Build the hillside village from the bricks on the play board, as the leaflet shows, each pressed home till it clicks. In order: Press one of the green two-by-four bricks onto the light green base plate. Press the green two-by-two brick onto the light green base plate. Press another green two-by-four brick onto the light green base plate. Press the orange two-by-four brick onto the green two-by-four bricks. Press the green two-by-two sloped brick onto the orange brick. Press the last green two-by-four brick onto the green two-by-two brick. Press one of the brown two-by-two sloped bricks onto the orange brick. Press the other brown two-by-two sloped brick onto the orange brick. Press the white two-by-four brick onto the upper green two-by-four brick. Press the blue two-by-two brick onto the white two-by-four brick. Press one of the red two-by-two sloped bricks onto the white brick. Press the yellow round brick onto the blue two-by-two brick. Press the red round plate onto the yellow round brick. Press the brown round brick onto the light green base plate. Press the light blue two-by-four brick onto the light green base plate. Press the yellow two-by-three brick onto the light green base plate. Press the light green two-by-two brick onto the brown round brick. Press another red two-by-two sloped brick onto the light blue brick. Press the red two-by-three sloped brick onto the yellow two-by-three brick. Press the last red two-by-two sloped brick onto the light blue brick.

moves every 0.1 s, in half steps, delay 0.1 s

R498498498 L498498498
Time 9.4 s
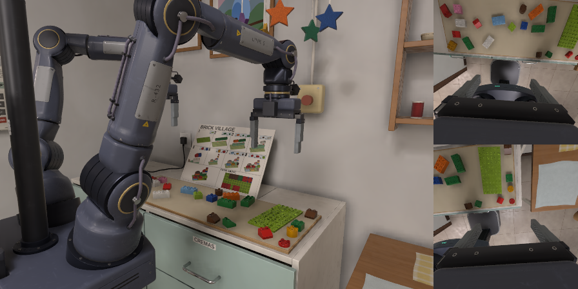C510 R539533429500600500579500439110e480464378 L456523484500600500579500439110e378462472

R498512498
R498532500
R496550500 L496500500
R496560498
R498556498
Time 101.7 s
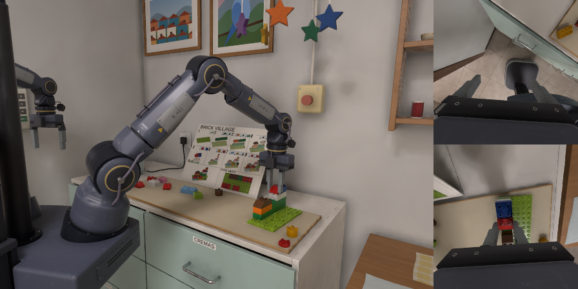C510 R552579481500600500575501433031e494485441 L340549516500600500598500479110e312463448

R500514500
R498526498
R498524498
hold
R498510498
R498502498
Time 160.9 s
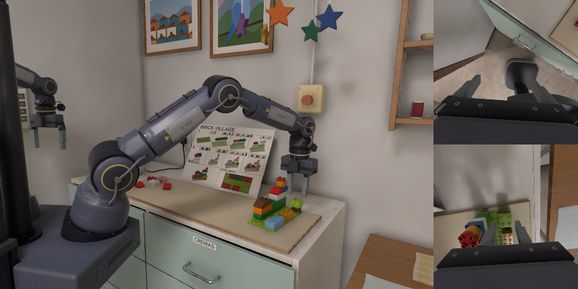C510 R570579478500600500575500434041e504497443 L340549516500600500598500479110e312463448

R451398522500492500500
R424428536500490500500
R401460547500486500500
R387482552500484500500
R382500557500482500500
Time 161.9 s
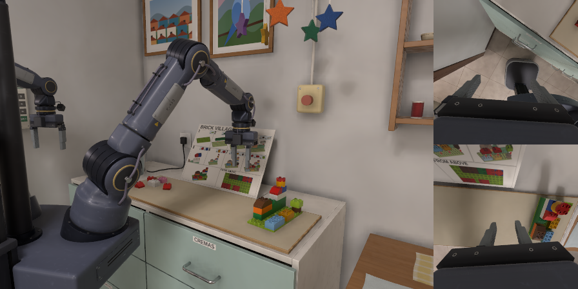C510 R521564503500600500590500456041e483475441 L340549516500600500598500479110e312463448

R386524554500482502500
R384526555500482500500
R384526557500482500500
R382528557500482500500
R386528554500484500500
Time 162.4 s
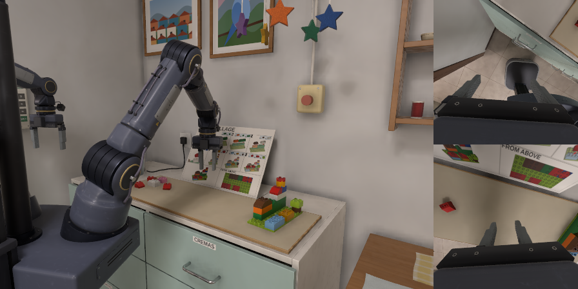C510 R490571518500600500596500471041e477474449 L340549516500600500598500479110e312463448

R384530557502484502500e480522556
R388530556502482502500
R388532554500482500500
R393534552500484500500
R409536545502486502500
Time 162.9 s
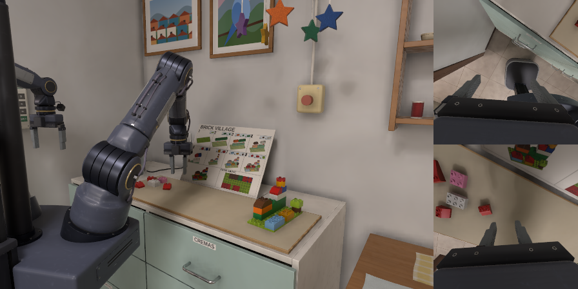C510 R459579534500600499599499487041e470480465 L340549516500600500598500479110e311463448

R438538529502490502500
R471536512
R490522505
R498508500
hold
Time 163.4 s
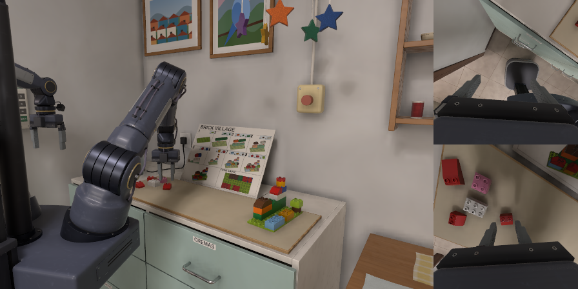C510 R448588540500600500600500493041e464486476 L340549516500600500598500479110e311463448

R502498496500498500500
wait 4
R502498498
R502500498
R502500498
hold
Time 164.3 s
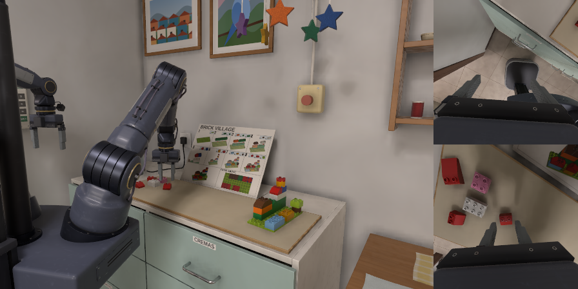C510 R448588540500600500600500494041e464486476 L340549516500600500598500479110e311463448

hold
R500516498500498500500
R502534496500496500500
R502538496
R500528498
R500514498
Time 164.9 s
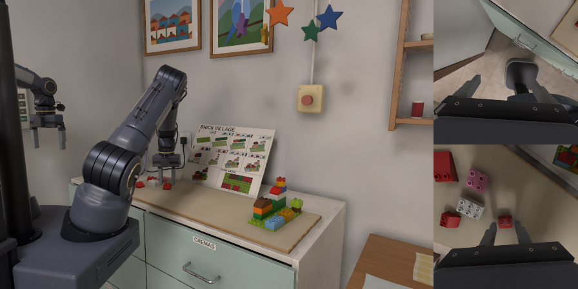C510 R448594539500600500600500495041e464489478 L340549516500600500598500479110e311463448

R500504498
hold
hold
R500498498502500500460
hold
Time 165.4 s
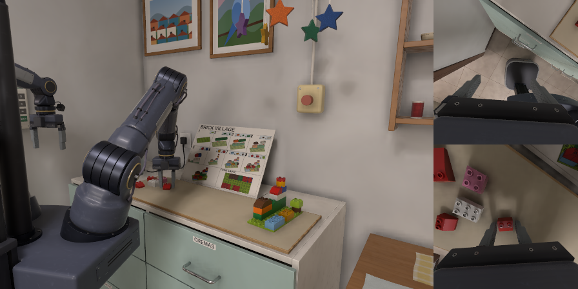C510 R448596539500600500600500495041e464490479 L340549516500600500598500479110e311463448

hold
hold
hold
hold
R504496496
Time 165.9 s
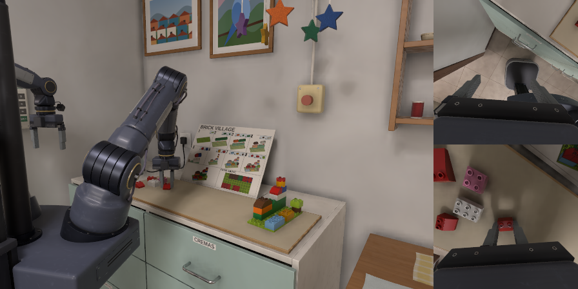C510 R448596539500600500600500495031e464489479 L340549516500600500598500479110e311463448

R515476483500502500500
R534458465500508500500
R562454441500514500500
R582464420498516500500
R592472411498518500500
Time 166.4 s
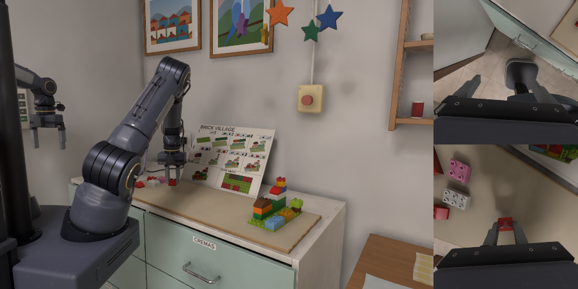C510 R458588530500600501599500488031e468483470 L340549516500600500598500479110e311463448

R596474407500520500500
R592478409500520500500
R595478405498520500500
R596480407498518500500
R594480409500518498500
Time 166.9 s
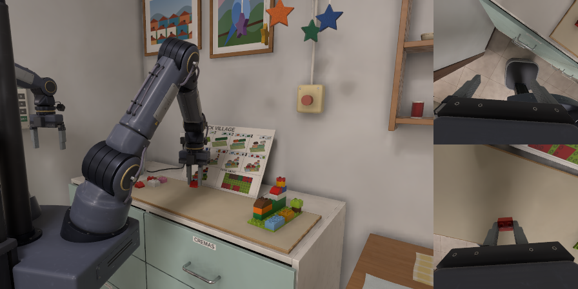C510 R483582506500600500596501471031e476473448 L340549516500600500598500479110e312463448

R594482409500520498500
R594482409498520500500
R594484409498518500500
R596484407500518500500
R593484405500520500500
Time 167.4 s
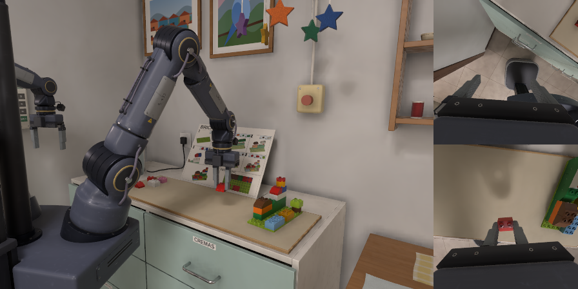C510 R509578481500600500589500454031e477469431 L340549516500600500598500479110e312463448

R592486409500520498500
R594494411500518498500
R594502409498518500500
R582520416498518500500
R573536427500516498500
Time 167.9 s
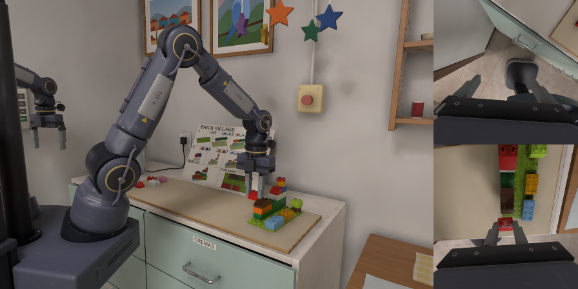C510 R534576457499600500579500439031e479470425 L340549516500600500598500479110e312463448

R550542448500510498500
R530538470500506498500
R513522487
hold
hold
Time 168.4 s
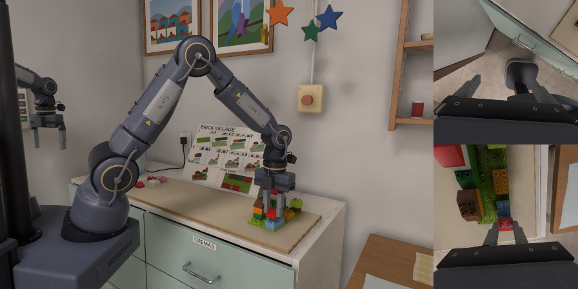C510 R544585447500600500575500434031e487475428 L340549516500600500598500479110e312463448

hold
hold
hold
R496498500
hold
hold
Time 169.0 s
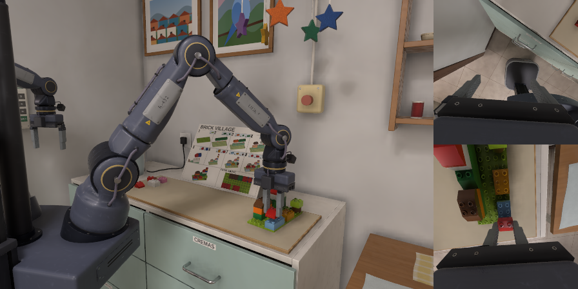C510 R543585447500600500575500434031e487475428 L340549516500600500598500479110e312463448

hold
R498508500
R498516500
R498516498
R498510498
